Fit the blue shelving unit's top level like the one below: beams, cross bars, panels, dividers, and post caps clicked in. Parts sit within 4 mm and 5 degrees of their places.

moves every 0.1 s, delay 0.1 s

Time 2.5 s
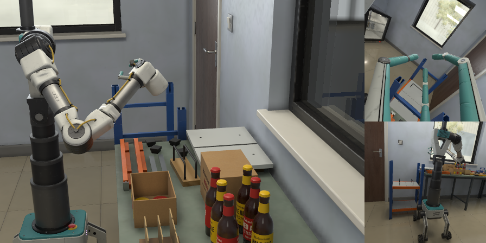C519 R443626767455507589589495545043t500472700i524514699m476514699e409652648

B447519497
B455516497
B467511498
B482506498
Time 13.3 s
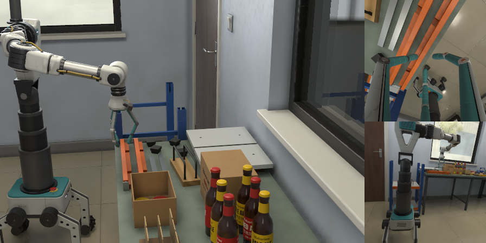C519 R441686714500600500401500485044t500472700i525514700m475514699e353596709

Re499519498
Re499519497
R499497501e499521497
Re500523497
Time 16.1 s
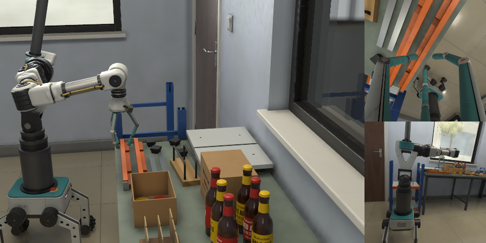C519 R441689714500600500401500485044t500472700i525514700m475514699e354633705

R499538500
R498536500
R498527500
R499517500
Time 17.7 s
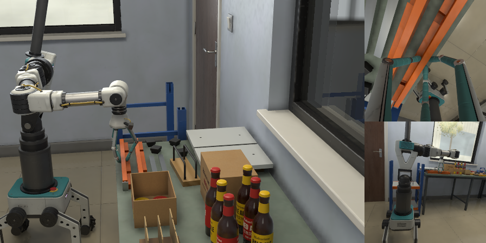C519 R441705714500600500401500486016t500482698i509508697m490508697e352637704

Rt500526490i484483491m516484492
Rt500530488i482479489m518480490
Rt500539482i471473480m528473481
Rt500541480i469471478m530471479
Rt500544479i468469477m532470477
Rt500542480m531469477
Ri469468477
Ri470468477m530469478
hold
Ri471468478m529468479
hold
Ri472467479m527468479
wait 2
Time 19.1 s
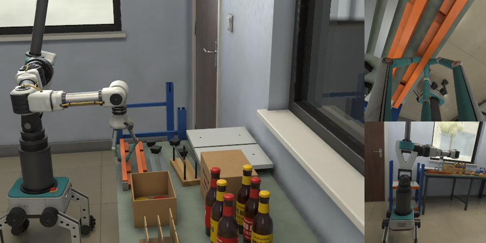C519 R441706714500600500401500486009t500482698i504507696m496507696e352637704

R499497500t500543479i474467479m526468480
hold
Rt500544479i475466479m524467480
hold
Ri476466480m523467481
hold
Ri478465481m522467482
R499495502
R499492502m521466481
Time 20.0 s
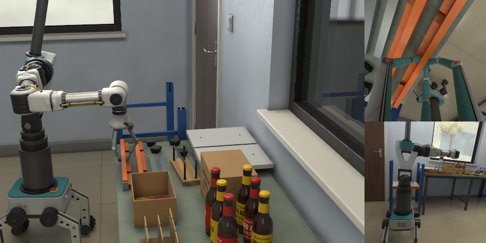C519 R441706713500600500401500486009t500482698i504506696m496506696e352637704

R499484502
R499475501
R499463502
R499451504
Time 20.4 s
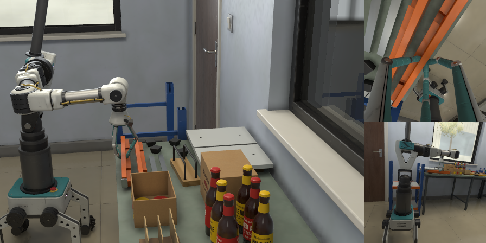C519 R441701713500600500401500486009t500481698i503505696m495505696e352636704

R498440507
R497433509
R496433514
R496438521e515483505
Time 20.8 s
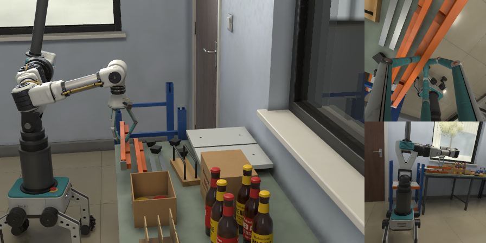C519 R441682715500600500401500486009t500481698i503505696m495505696e354633705

R494449530t500546478i479467482m521467482e513484504
R492459539
R490472549
R489482558
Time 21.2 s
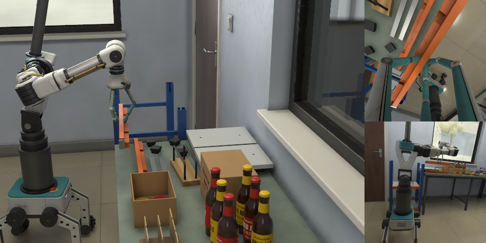C519 R439666725500600500401500486009t500481698i503505696m495505696e358628706

R487491564
R487495568
R487497569e516492506
R486498569
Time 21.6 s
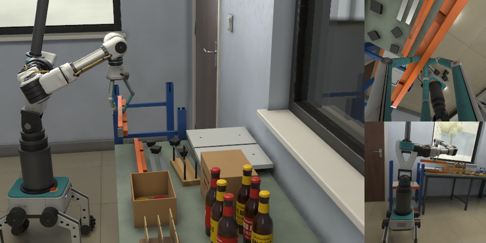C519 R436663746500600500401500486009t500481698i503505696m495505696e363626708

R486497569
R486498569
R487498569
R486498569
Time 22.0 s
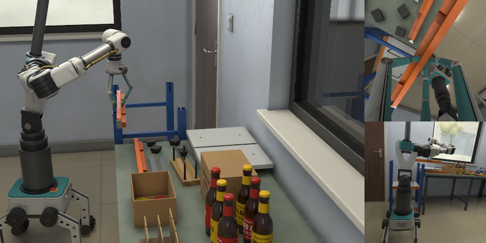C519 R432663769500600500401500486009t500481698i503505696m495505696e370623712

R486497569e532487521
R486497569e533485524
R486497569500500499500e533483527
R486498569e536484532
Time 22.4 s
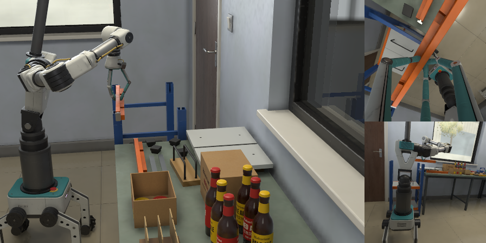C519 R428663792500600500401500486009t500481698i503505696m495505696e382618719

R486498569e536484535
R486498569e536484539
R487498569t500547477i480467482m521468482e535485542
R487498568e534485546
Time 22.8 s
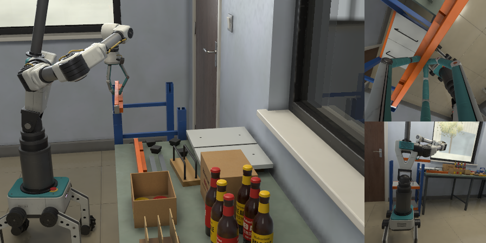C519 R424664815501600499401501486009t500481698i503505696m495505696e395611732

R487500564e529487544
R488503557
R490505546501500499500
R492507534
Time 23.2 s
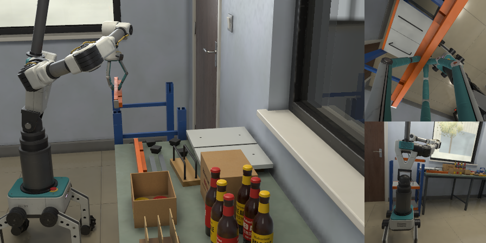C519 R420664836501600499401501486009t500481698i503505696m495505696e407605748

R495508522
R497507511
R498504505
hold
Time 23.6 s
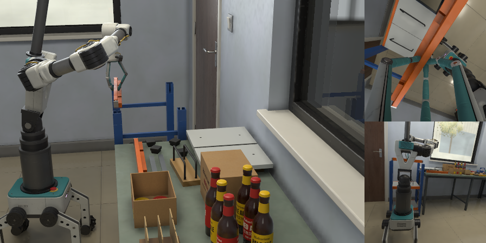C519 R419668843501600500401501486009t500481698i503505696m495505696e411605756

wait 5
R499498501
hold
hold
R499502500500499501500
R499505499500498502500
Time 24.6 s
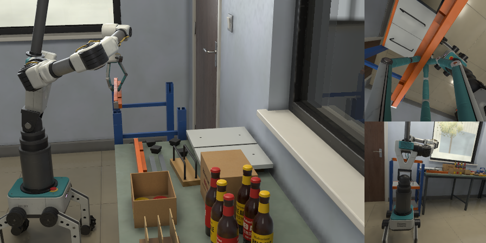C519 R419668843501600500401501486009t500481698i503505696m495505696e411606756

R498507499
R497505499500498501500
R497502502
R497500503
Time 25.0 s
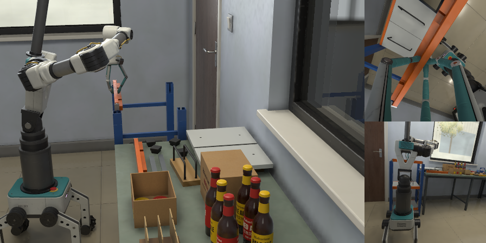C519 R418671843499600500401499484009t500481698i503505696m495505696e412608755

R500500504t500548476i481467483m520468483
R501500503
R501500501
R500500500
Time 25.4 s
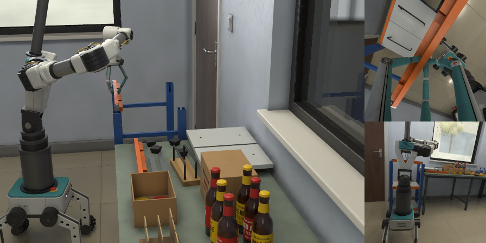C519 R419672843499600500401499484009t500481698i504505696m495505696e412608756

R498500500
R497500500
R497500500
R498501501
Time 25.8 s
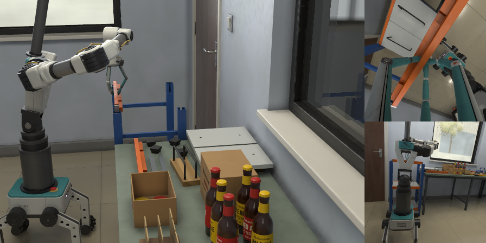C519 R418673843499600500401499484009t500481698i503505696m495505696e412609755

R499502501
R499502501
R499501501
hold
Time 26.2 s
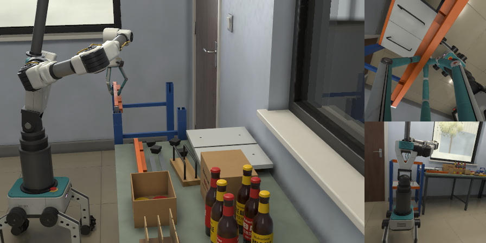C519 R418674843499600500401499483009t500481698i503505696m495505696e412609755

hold
hold
R499502501
R499507501
R499514501
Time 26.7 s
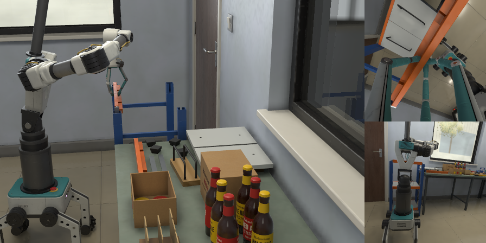C519 R418675843499600500401499484009t500481698i503505696m495505696e412609755

R499519501
R499520501e501508495
R499518501e501508496
R499512501
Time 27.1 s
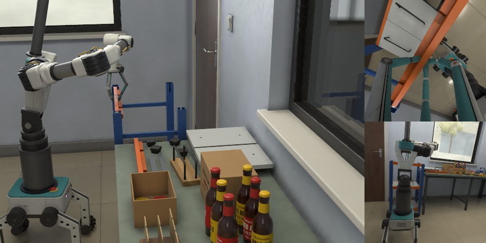C519 R419682843499600500401499483009t500481698i503505696m495505696e413612755

R499507501
R499503501
R499501501500500499500
hold
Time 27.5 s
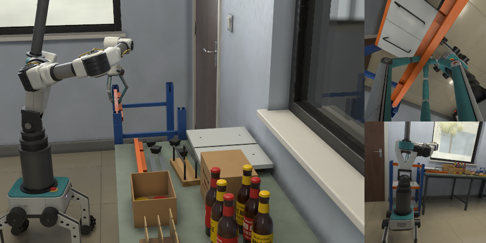C519 R419684843499600500401499484009t500481698i503505696m495505696e413614755

hold
hold
R499498501
hold
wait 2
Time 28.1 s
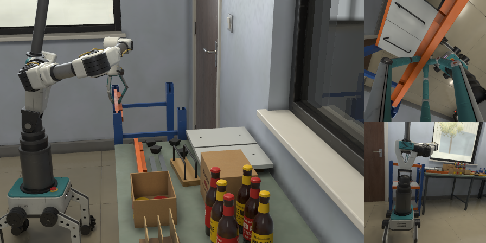C519 R419684843500600500401500484009t500481698i503505696m495505696e413614755

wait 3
Ri482467483m519468483
R499499501t500535485i486477489m516478489
Rt500511497i497493498m503493498
Rt500499500i502500500m498500500
Rt500499500i503500500m497500500
Rt500499500i503500500m497500500
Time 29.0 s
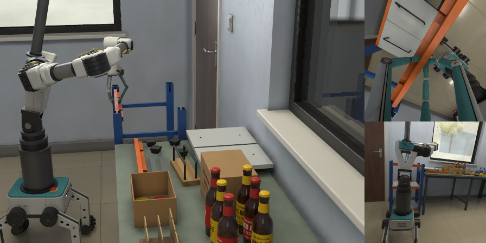C519 R419684843500600500401500484013t500478698i505506696m494506696e413613755

Rt500499500i503500500m497500500
Rt500494500i509504501m491504501
Rt500491500i516507502m485507502
Rt500494501i514506503
Rt500499501i507502502m494503502
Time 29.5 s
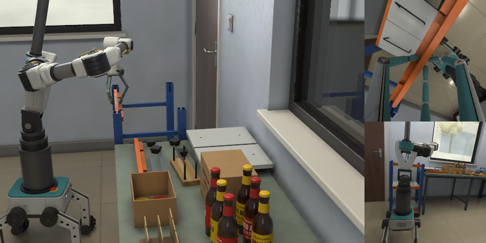C519 R419684843500600500401500484032t500472698i516511698m483511697e413614755

Rt500500501m499500501
hold
hold
hold
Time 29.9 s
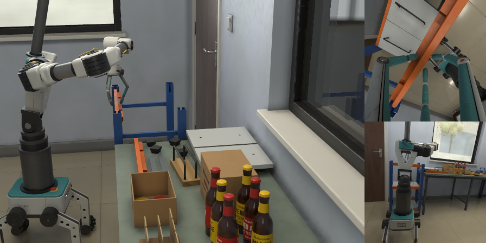C519 R419684843500600500401500484042t500470699i523513699m477513699e413613755

R499499501
R499496501
R499492500t500497500i502501500m498501500
R500483497
R502477490501500498500t500499500
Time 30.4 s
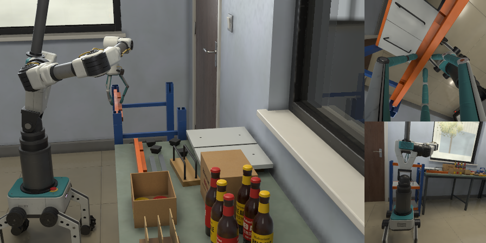C519 R419683843500600500401500484043t500469699i523513699m477513699e413613755

R505475478502500495500t500503500
R508477465502500493500t500504500
R512482451502501490500
R514487442502501489500
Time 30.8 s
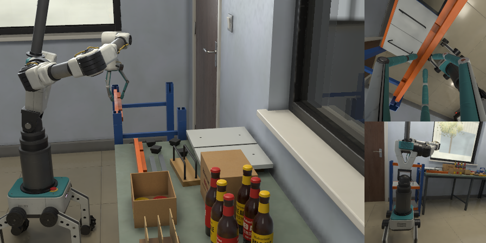C519 R421676837504600502401505483045t500470699i524514700m476514699e408611748

R516491437501501487500e452512442
R515492436499500487500e449511446
R516492436497501486500
R516493437496501486500
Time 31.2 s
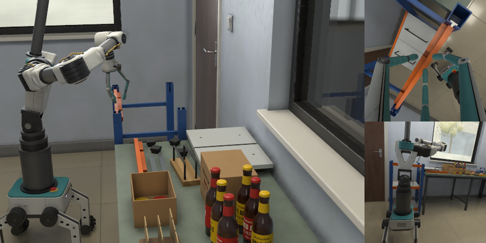C519 R427672816518598504403519485044t500471699i524514700m476514699e393614729

R516493437495501485500
R515494437493501485500
R516496437492502486500
R516499438491502487500e452519474
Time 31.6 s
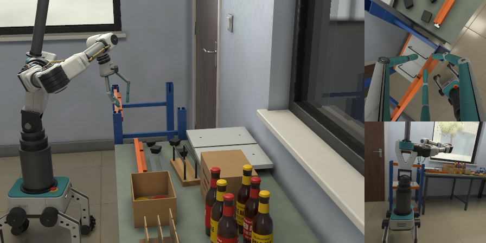C519 R433670794534594499407534484044t500471699i524514700m476514699e376620715

R517504439491502488500e452520477
R516509440491502490500
R517515440491502492500
R517520440491502496500
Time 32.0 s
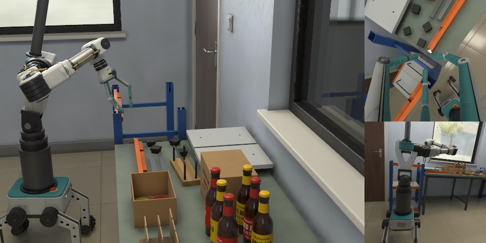C519 R440671772547588489412545482044t500471699i524514700m476514699e360626707

R518522441493502500500
R518523441496502505500
R520523440500502512500
R522523439503502518500
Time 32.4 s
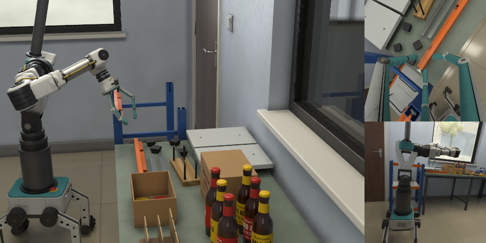C519 R446678752547586481412544481044t500471699i524514700m476514699e350633704

R523522438506501523500
R523522440509501525500e529493507
R521520443511501525500
R519517449511501522500
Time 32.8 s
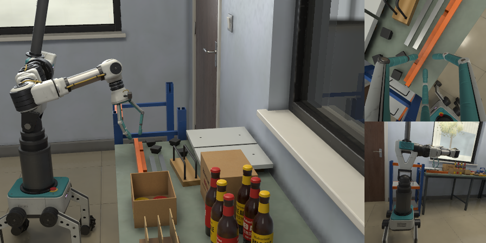C519 R452687731525596487404523484044t500471699i524514700m476514699e354633705

R514513461509500517500
R510509473507500511500
R504504486503500506500
hold
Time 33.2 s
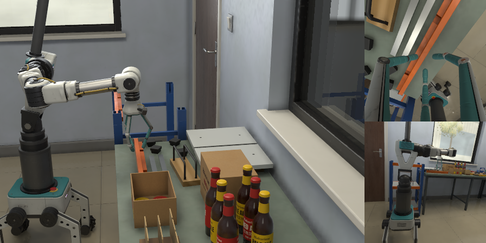C519 R456693716502600499401502486044t500471699i524514700m476514699e366631708

hold
hold
R499499501
R499505502
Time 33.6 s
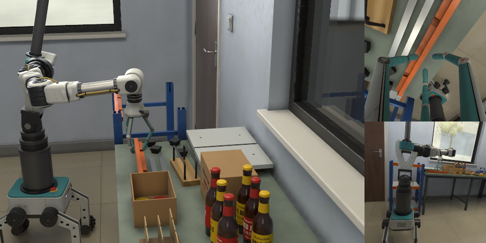C519 R456694715500600500401500486044t500471699i524514700m476514699e367631709

R499513502
R499523503
R499528503
R498524503
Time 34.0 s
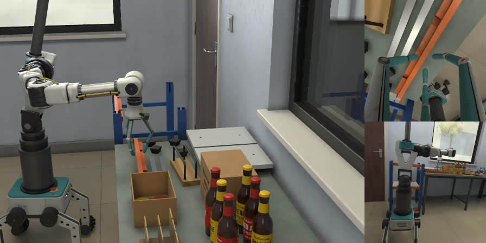C519 R456698715500600500401500486044t500471699i524514700m476514699e367632709

R498517502
hold
R499502501500501500500
hold
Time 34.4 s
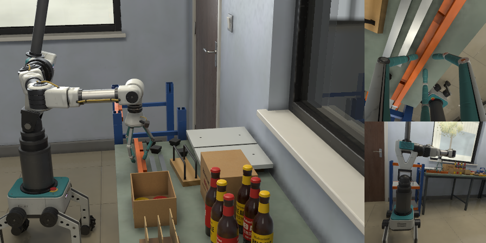C519 R456705716500600500401500486044t500471699i524514700m476514699e367634709

Rt500503500i497499500m502499500
Rt500505500i496498500m504498500
Rt500505500i496498500
Rt500505500i496497500m504498500
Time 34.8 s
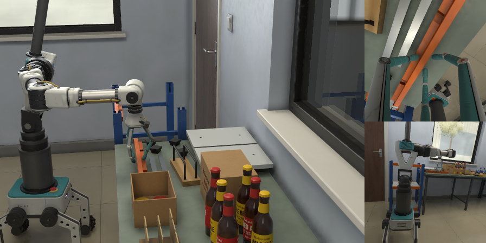C519 R456705716500600500401500487039t500475699i522513699m478513699e367634709

Rt500504500i496498500m503498500
Rt500501500i499500500m499500500
Rt500507498i492495497m508495498
Rt500515495i482490493m518490494
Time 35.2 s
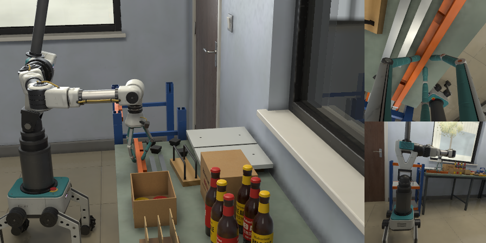C519 R456705716500600500401500487030t500479700i518511699m481511699e367634709

Rt500520493i476486490m524486490
Rt500512496i492492497m507493497
Rt500513496i500491499m499492499
Rt500519493i495487496m505488496
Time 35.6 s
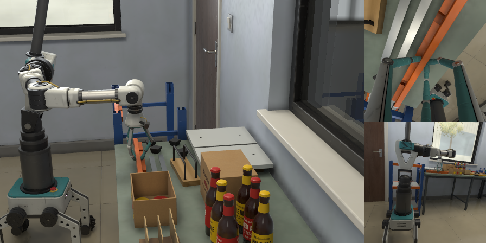C519 R456705716500600500401500487012t500482698i505508696m494508696e367634709

Rt500523491i488482492m512483493
Rt500536483i473473481m527474482
Rt500540481i470471478m530472479
Rt500541480i471470478m529472479
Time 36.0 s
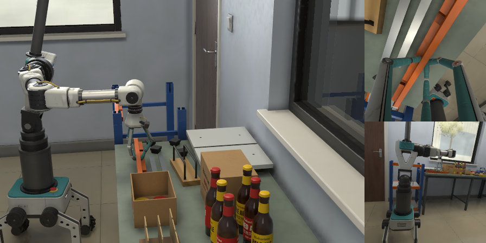C519 R456705716500600500401500487010t500483698i504507695m495507695e367634709

Rt500539481m528471479
Rt500538482i473470479m527471480
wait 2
Ri475469480m525471481
hold
R499496501
Rt500540481i476469480m523471481
hold
